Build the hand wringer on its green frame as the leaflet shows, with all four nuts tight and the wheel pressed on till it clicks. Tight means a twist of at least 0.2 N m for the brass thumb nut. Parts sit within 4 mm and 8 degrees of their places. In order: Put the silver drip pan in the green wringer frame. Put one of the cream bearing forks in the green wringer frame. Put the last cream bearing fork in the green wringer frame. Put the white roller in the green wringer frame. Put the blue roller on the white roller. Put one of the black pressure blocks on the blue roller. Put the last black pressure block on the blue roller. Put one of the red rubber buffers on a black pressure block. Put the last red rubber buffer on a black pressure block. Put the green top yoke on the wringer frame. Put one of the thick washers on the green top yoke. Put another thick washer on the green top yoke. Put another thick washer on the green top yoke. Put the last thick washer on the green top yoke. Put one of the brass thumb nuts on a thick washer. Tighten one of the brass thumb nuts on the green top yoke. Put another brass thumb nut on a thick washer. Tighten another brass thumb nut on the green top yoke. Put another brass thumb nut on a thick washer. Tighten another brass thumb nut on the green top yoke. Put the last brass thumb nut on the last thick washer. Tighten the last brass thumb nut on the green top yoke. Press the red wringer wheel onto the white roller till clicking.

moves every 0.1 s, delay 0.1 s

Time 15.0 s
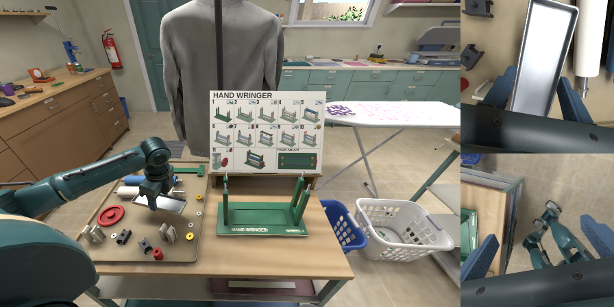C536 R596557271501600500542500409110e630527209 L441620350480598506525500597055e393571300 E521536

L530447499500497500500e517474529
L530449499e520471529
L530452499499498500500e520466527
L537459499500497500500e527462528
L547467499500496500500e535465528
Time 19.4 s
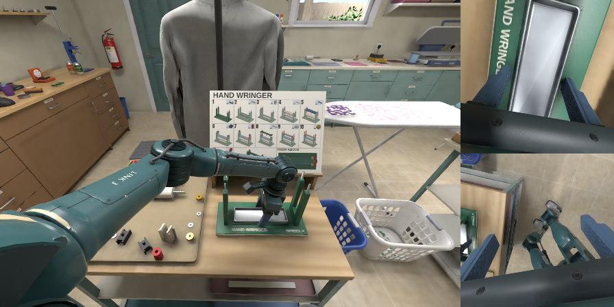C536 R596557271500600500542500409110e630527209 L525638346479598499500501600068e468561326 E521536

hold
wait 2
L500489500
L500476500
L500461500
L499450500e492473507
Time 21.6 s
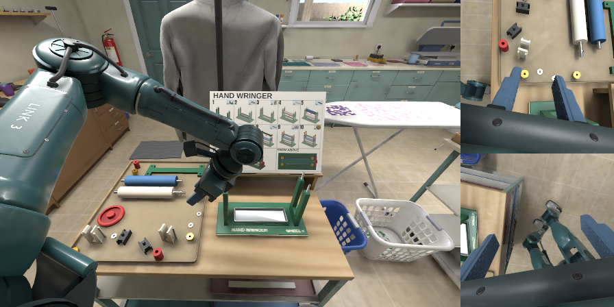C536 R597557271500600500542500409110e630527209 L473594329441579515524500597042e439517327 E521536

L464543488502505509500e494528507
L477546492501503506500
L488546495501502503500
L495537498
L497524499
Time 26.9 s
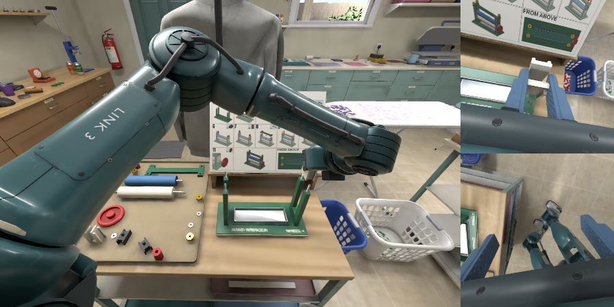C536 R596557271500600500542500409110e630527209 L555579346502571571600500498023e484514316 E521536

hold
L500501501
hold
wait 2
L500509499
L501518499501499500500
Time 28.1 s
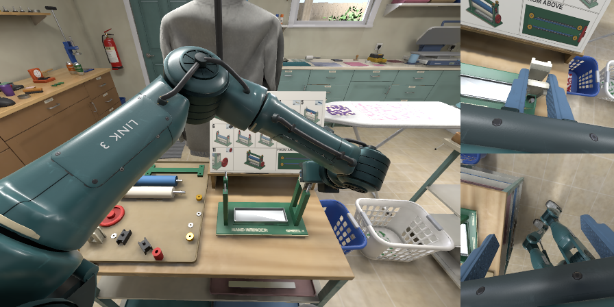C536 R596557271500600500542500409110e630527209 L555589346501570571600500499023e487519317 E521536

hold
hold
hold
L500509500
L500520500
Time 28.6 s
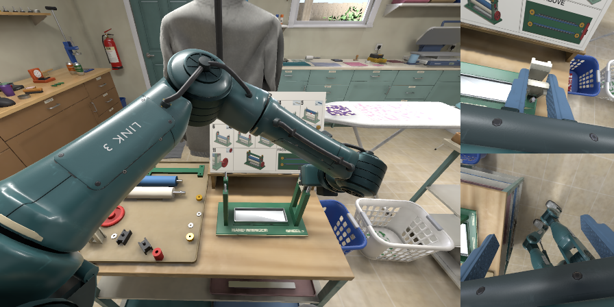C536 R596557271500600500542500409110e630527208 L555591346501570571600500499023e487520317 E521536

L500529500
L500534499
L500536499e506529502
L501536500e502532503
L500533500e502531502
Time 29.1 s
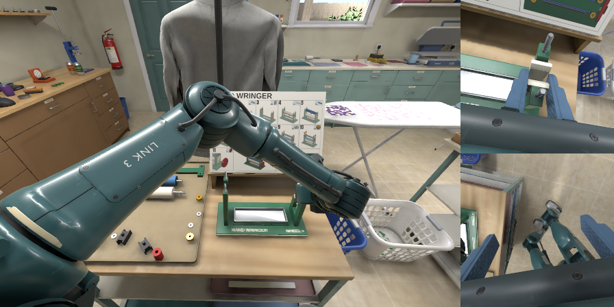C536 R596557271500600500542500409110e630527209 L555608346501570571600500499023e490530317 E521536

Re500500500 L500529499e500529501
L500522499e500521500
L500514500e499513500
L500506500e500507500
L500502500e500502500
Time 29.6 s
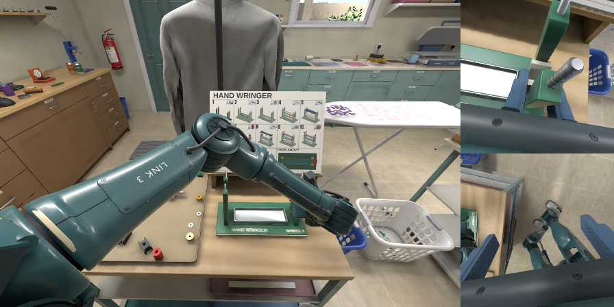C536 R596557271500600500542500409110e630527209 L555620346501570571600500499023e491544318 E521536

hold
hold
L500502500500500500514
hold
hold
hold
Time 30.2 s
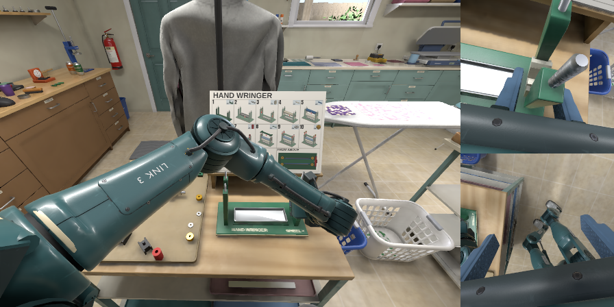C536 R596557271500600500542500409110e630527208 L555621346501570571600500499037e491544318 E521536

hold
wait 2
L500488500
L500475500
L500459500
L499448500
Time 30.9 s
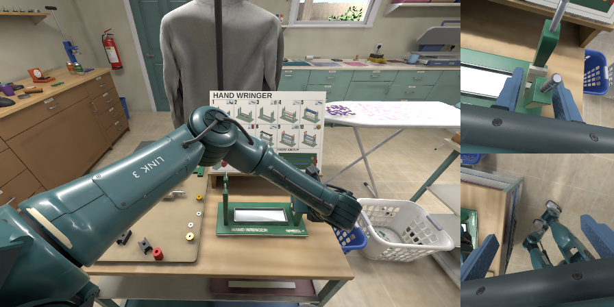C536 R596557271500600500542500409110e630527209 L555613346501570571600500499037e490541319 E521536

L499441501e490463502
L496442500500499500504e489462500
L480455498500494500500
L460472497500488501500
L445487496500484501500
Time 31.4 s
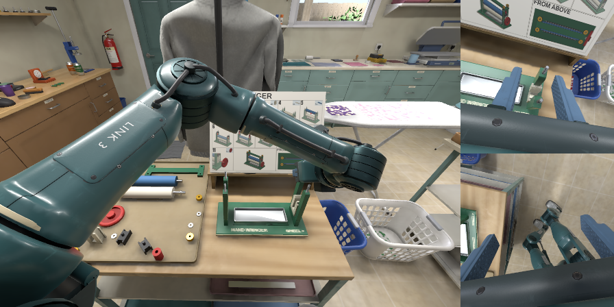C536 R596557271500600500542500409110e630527209 L549585346497570571600500505041e482523320 E521536

L437497495500482500500
L434501493500481500500e465494510
L433501493499481500500e464494508
L434500493499481501500e465486503
L434501493500480501500e466485500
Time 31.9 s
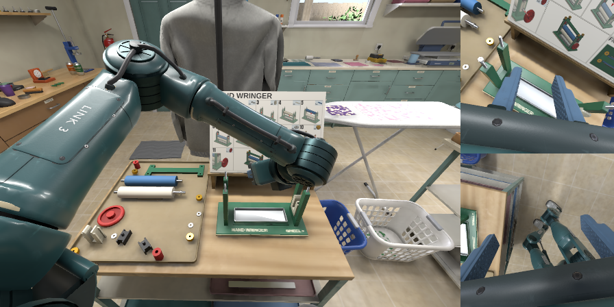C536 R596557271500600500542500409110e630527208 L515583342475571566593499536041e464518326 E521536

L434502492500480501500e462492501
L434505492500480500500e458500502
L435512493500481500500e457507502
L437518492499482501500e459510500
L439523492499482501500
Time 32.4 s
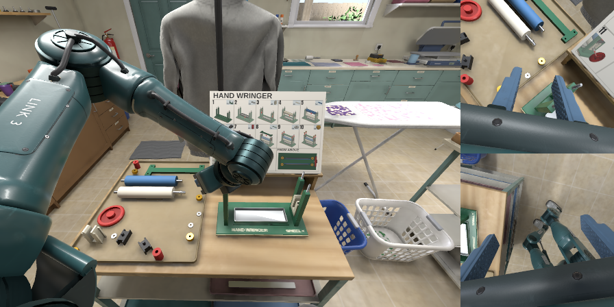C536 R597557271500600501542500409110e630527209 L483585339455571555577499564041e442514326 E521536

L441526492500482500500
L442528491500482500500
L443527491500483500500
L444527492500483500500
L444527492500483500500
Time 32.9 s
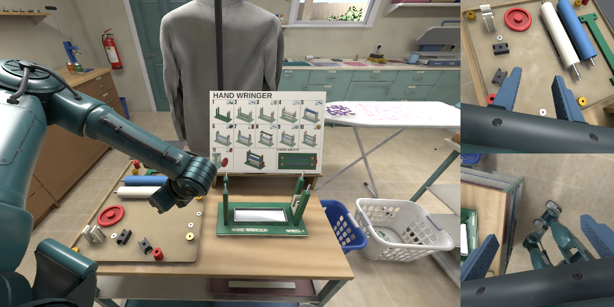C536 R596557271500600500542500409110e630527208 L447600334439571535549499587041e418523323 E521536

L444527492499484500500e455524476
L445527491499484500500e451532469
L446526491500484501500e454534465
Re500500500 L447525492501484501500e462527464
L455522494500487500500e472518467
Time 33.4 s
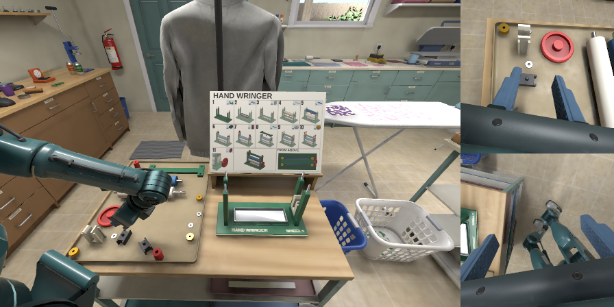C536 R597557271500600501542500409110e630527208 L417615329431571514520500598041e393538309 E521536

L465517495500490500500
L476511496500493500500
L486506498500496500500
L494503499500498500500
L499501500
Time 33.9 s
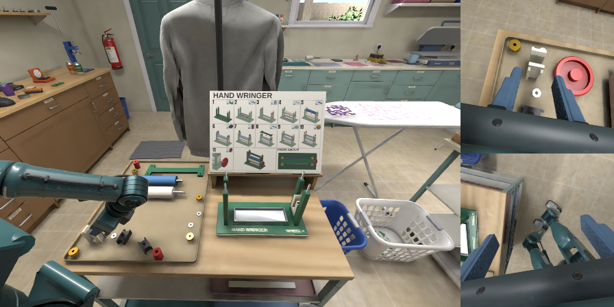C536 R596557271500600500542500409110e630527209 L402622327429571503505500600041e383543297 E521536

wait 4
L501500500
hold
hold
hold
L493506499
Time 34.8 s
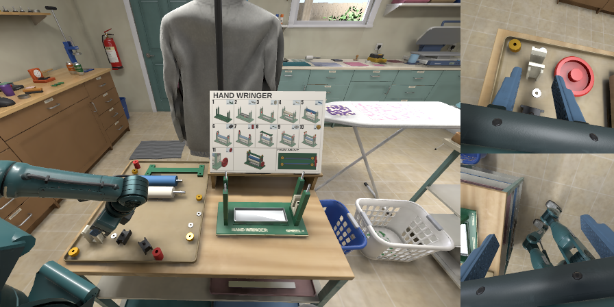C536 R596557271500600500542500409110e630527209 L402622327430571503505500600041e383543297 E521536

L487513499501500500500
L484516499
L484516500
L486515501
L488512501e499504496
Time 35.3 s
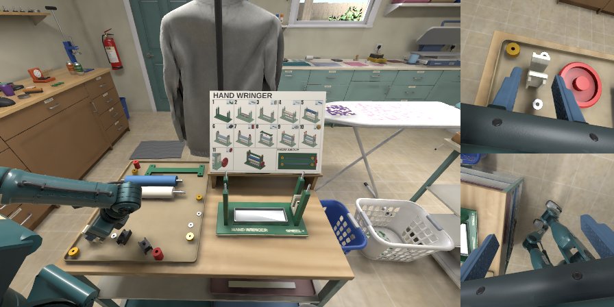C536 R596557271500600500542500409110e630527209 L395629327429571504505500600041e382544295 E521536

L493507500e498504496
hold
hold
L500499501500500500460
L500500500500500500460
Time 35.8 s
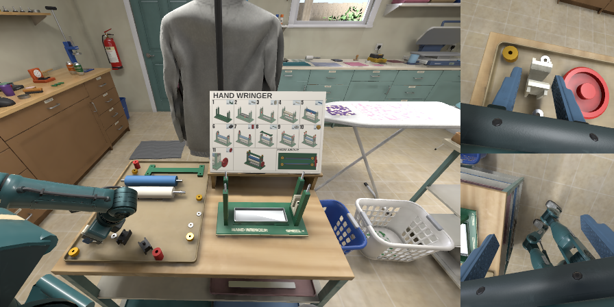C536 R596557271500600500542500409110e630527208 L392632327429571504505500600041e382546294 E521536

L500500500500500500460
hold
hold
hold
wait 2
L500487500
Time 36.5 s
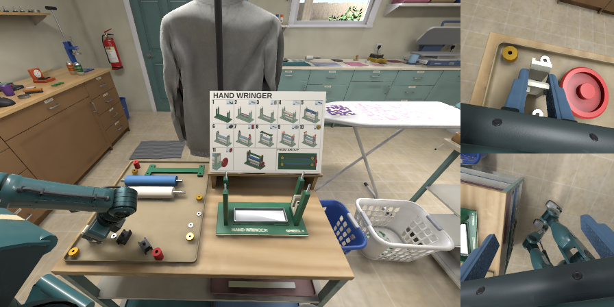C536 R596557271500600500542500409110e630527208 L392632327429571504505500600024e382546294 E521536

L504474501500501500500
L518469504500508500500
L534469508500516501500
L547469511500521501500
L555470513500524500500
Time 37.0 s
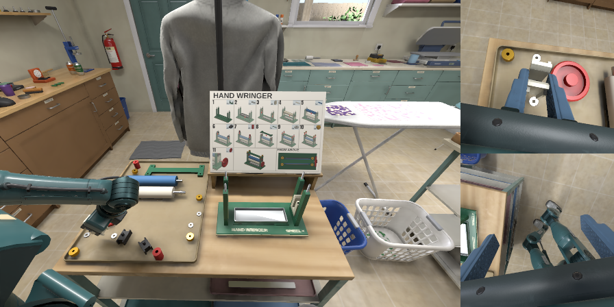C536 R597557271501600500542500409110e630527209 L400620329430571512517500599024e380544292 E521536

L557470513500525500500
L557471513500525500500
L557471513500525500500e525491531
L558471513500525500500
L559471512500525500500
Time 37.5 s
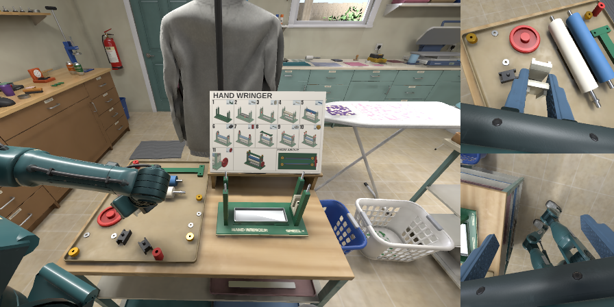C536 R596557271501600500542500409110e630527209 L431603336444571543560500580024e391542306 E521536

L559471512500525500500
L559470512500526500500
L559471511500526500500e530481519
L560471511500525500500e531480516
L560472511500525500500e528482513
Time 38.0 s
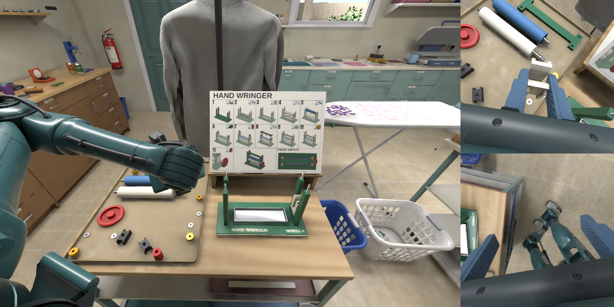C536 R596557271501600500542500409110e630527208 L464587342470571564590500543024e408535320 E521536

L557477509500525499500e523487509
L552484508501522499500e521489508
L539499506501516499500e518496506
L525510504500510500500e512503505
L511510502500505500500
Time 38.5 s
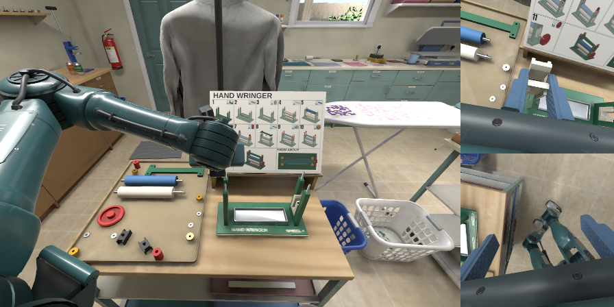C536 R596557271500600500542500409110e630527209 L493577347498571571600500503024e422527326 E521536

L502504501500502499500
hold
hold
L501509501
L501518502499500501500
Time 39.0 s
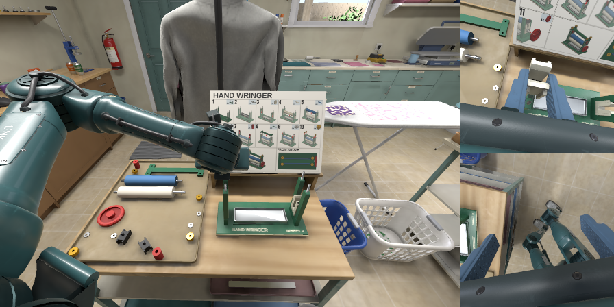C536 R596557271500600500542500409110e630527209 L496579347502571571600499498024e423528326 E521536

L501520502
L501518501
L500514500
L500511500
L500506500
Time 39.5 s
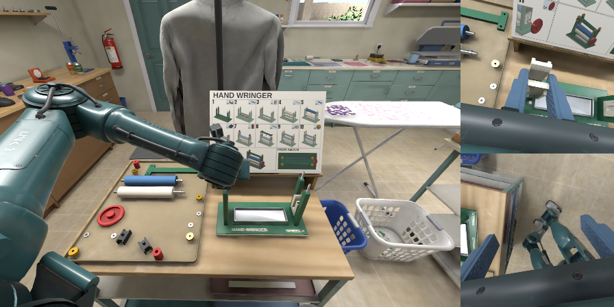C536 R596557271500600500542500409110e630527209 L496589348501571570600500498024e424533327 E521536

L500505499499500500500
hold
hold
L499497500
L499490500
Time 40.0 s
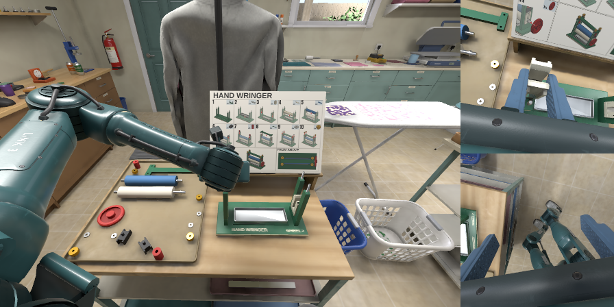C536 R596557271500600501542500409110e630527209 L496589348501570571600500498024e425534328 E521536

L500483501
L500481500
L500482500
L500486500
L500492500
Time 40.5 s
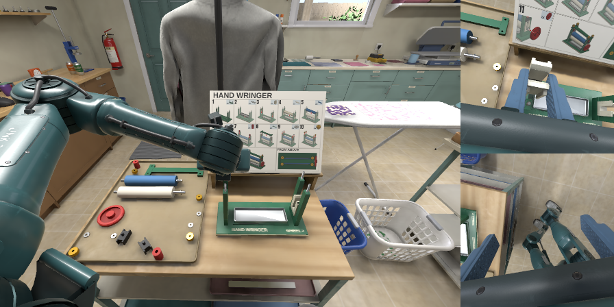C536 R596557271500600500542500409110e630527209 L496580348502571570600500498024e423530326 E521536

L500497500
hold
hold
L501509500
L501518499
L501521499
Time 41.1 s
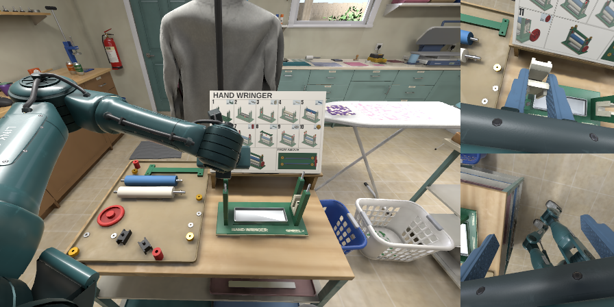C536 R596557271500600500542500409110e630527209 L496581348502571570600500498024e423530326 E521536

L501519500
L500515500
L500511500
L500506500499500500500
hold
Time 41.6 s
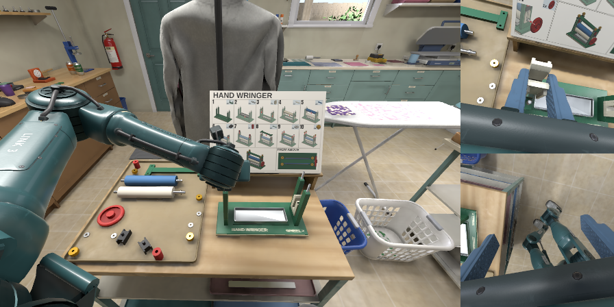C536 R596557271500600500542500409110e630527209 L497589348502571571600500498024e425534327 E521536

L499505500498500500500
hold
L499504500
L500498500e499494500
L500490500
L500483500
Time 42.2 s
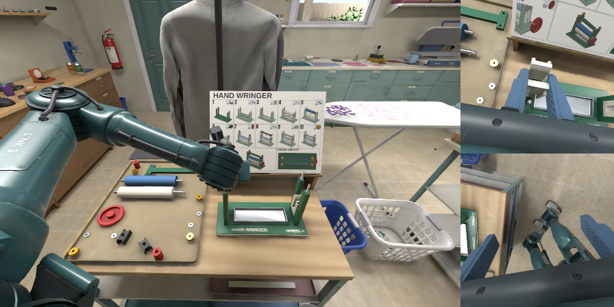C536 R596557271500600500542500409110e630527208 L497589348502571570600500498024e425534327 E521536

L499481500
L499482500
L500486500
L501492500
hold
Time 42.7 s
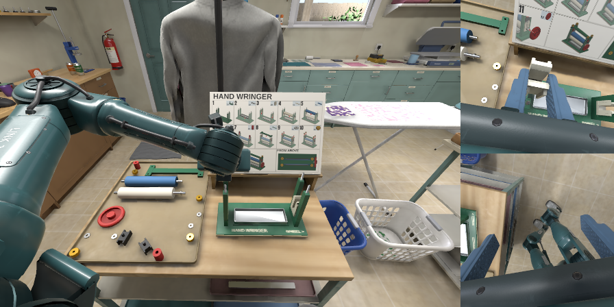C536 R597558271500600500542500409110e630527208 L496582348502572570600500498024e423530326 E521536

hold
hold
L498508499
L497517498500499500500
L498520498
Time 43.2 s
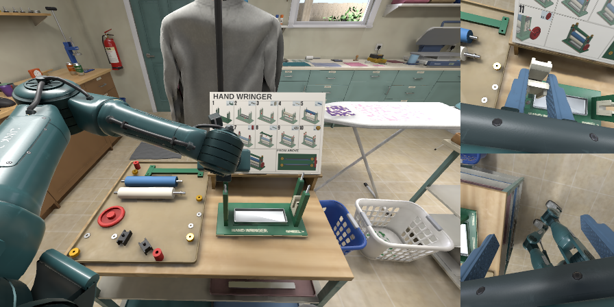C536 R596558271500600500542500409110e630527208 L496583348501572570600500498024e423530327 E521536

L500518499
L500515499
L500511500
L500506500
hold
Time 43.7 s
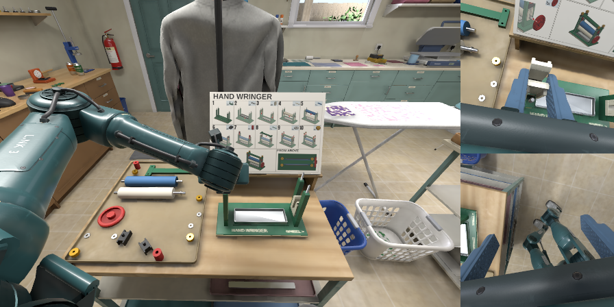C536 R596558271500600500542500409110e630527208 L496591347501572570600500499024e424535327 E521536

hold
L500509500
L500520500
L500529500
L500534500500500499500
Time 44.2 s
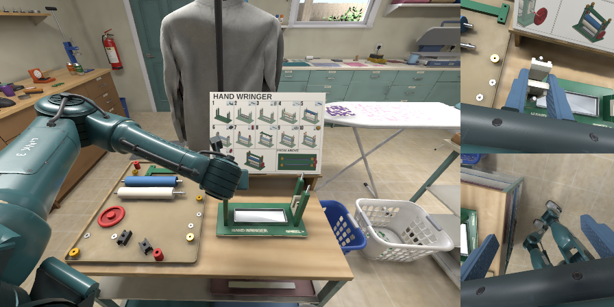C536 R596558271500600500542500409110e630527208 L496597347501572570600500499024e425538328 E521536

L500536500e506517501
L500536500e506514502
L500533500e507516501
L500529500
L500521500
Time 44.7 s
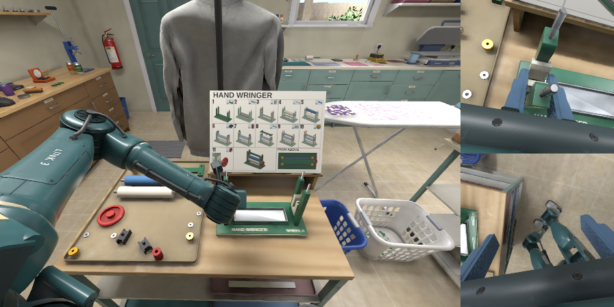C536 R596557271500600500542500409110e630527208 L496615347501572570600499499024e428546328 E521536

L500514500
L500507500
hold
hold
L500501500
L500502500
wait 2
L500502500500500500514
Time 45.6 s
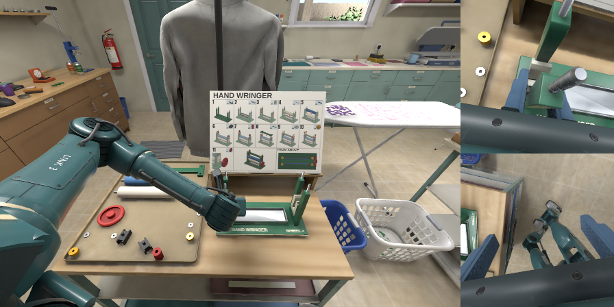C536 R596557271500600500542500409110e630527209 L496620347501571570600499499024e430550329 E521536

hold
hold
hold
hold
hold
L500487500
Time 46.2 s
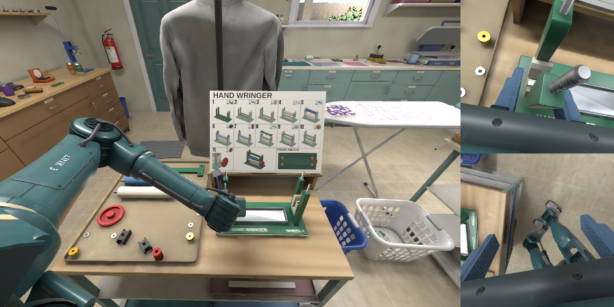C536 R596557271500600500542500409110e630527209 L496621347501571570600499499038e430550328 E521536

L500472500
L500456500
L500444500
L500438500
L496440502499498501515e491465495
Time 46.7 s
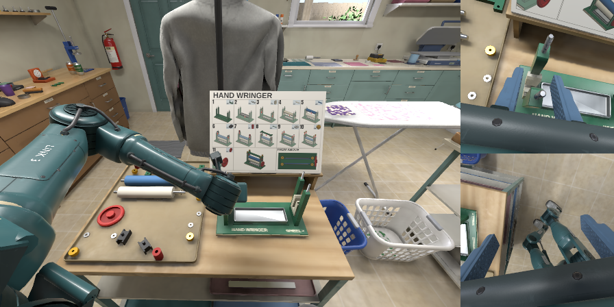C536 R596557271500600500542500409110e630527208 L496603347502571570600499499038e426541328 E521536

L481458507496489500500
L464479513493479500500
L453498516491473499500
L450511517490470497500
L449518517490469496500
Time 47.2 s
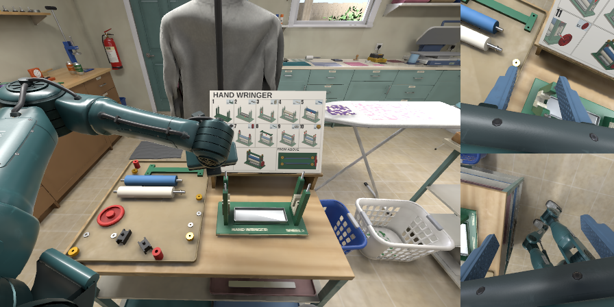C536 R596557271500600500542500409110e630527209 L482584352485578561597499525053e417531324 E521536

L449520517490470495500
L450521517491470494500e477506487
L451520516492470493500
L452520516493469492500
L453521517494469491500
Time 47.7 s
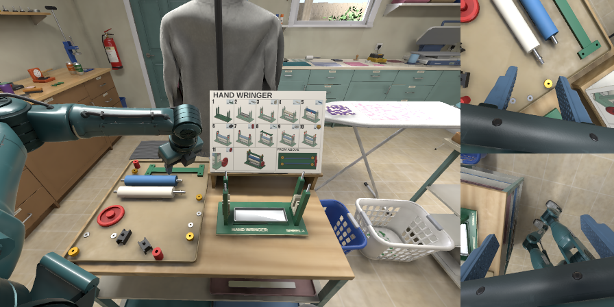C536 R596557271500600501542500409110e630527209 L455595361467589530567500574053e403536317 E521536

L454520517495470490500
L455519517496471490500
L461517515498475492500
L469513512499480493500
L480508509500486495500
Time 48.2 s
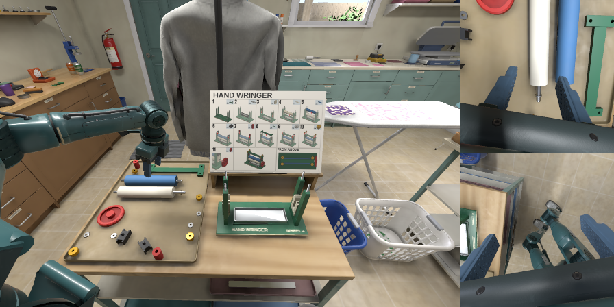C536 R596557271500600500542500409110e630527209 L432605370473596506521500598053e396541311 E521536

L488505505500491497500
L494503503
L498501501
hold
hold
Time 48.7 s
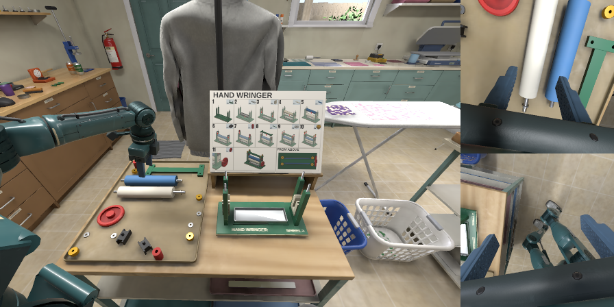C536 R597557271500600500542500409110e630527209 L423608373479598500502500600053e395542310 E521536

L498511500
L495523499500499500500e501503501
L493533499
L492537499500499500500
L492537499500499500500
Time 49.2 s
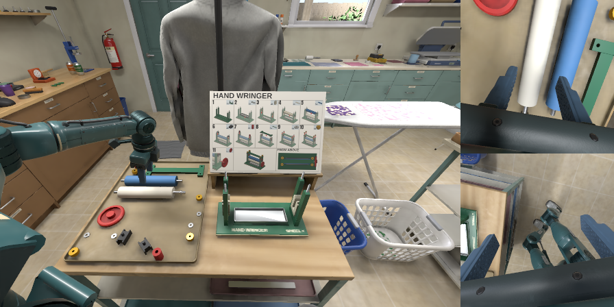C536 R596557271501600500542500409110e630527208 L422618373479598500501500600053e395544311 E521536

L494531500
L495526500
L495523500
L495521500
L497517500
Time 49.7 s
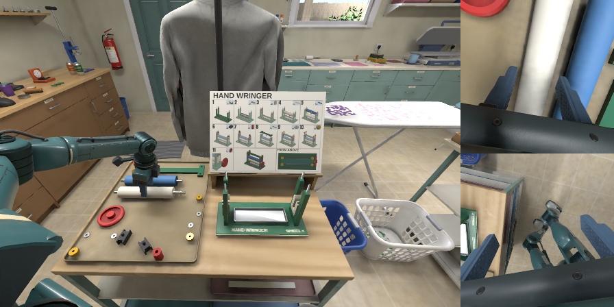C536 R596557271500600500542500409110e630527208 L418634372479598500500500600053e397550312 E521536

L498510500
hold
hold
L500499500500500500460
L500500500500500500460
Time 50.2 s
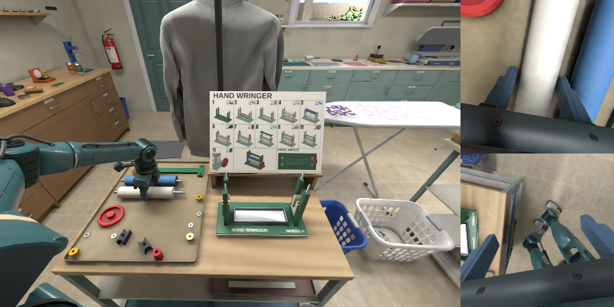C536 R596557271500600500542500409110e630527208 L417639372479598500501500600053e398552312 E521536

L500500500500500500460
L500500500500500500490
L500500500500500500490
L500500500500500500490
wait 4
L500487500
L502474499e493487496
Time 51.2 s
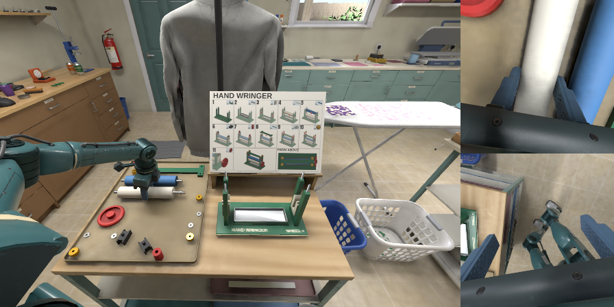C536 R596557271500600500542500409110e630527208 L417639372479598500501500600043e398552312 E521536

L511461498
L520454496
L528449494
L534447492
L536447492
